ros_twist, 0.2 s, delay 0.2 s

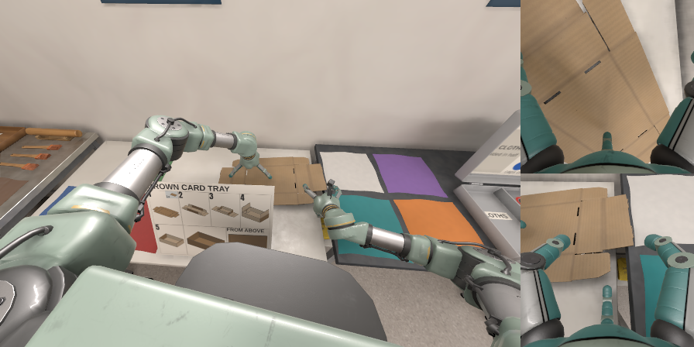R 538 -140 893, 81 11 -58, -16 -90 -41, 116, tips 0 -66 147, 57 33 147, -57 33 146. L 661 178 860, 36 4 -93, 92 14 36, 142, tips 0 109 127, 96 -56 129, -95 -55 129. Base. Head 12 50. Camera 102 15 1505, 63 13 -77, 21 -98 0

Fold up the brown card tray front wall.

right_twist: {linear: {x: -0.012, y: 0.075, z: -0.020}, angular: {x: 0.13, y: 0.13, z: 0.01}}
right_gripper: {position: 0.116}
right_thumb: {thumb_x: 0.000, thumb_y: 0.000, thumb_z: 0.000}
right_index: {index_x: 0.000, index_y: 0.000, index_z: 0.000}
right_middle: {middle_x: 0.000, middle_y: 0.000, middle_z: 0.000}
left_twist: {linear: {x: 0.000, y: 0.000, z: 0.000}, angular: {x: 0.00, y: 0.00, z: 0.00}}
left_gripper: {position: 0.142}
left_thumb: {thumb_x: 0.000, thumb_y: 0.000, thumb_z: 0.000}
left_index: {index_x: 0.000, index_y: 0.000, index_z: 0.000}
left_middle: {middle_x: 0.000, middle_y: 0.000, middle_z: 0.000}
cmd_vel: {linear: {x: 0.000, y: 0.000}, angular: {z: 0.00}}
head: {pan: 0.00, tilt: 0.00}
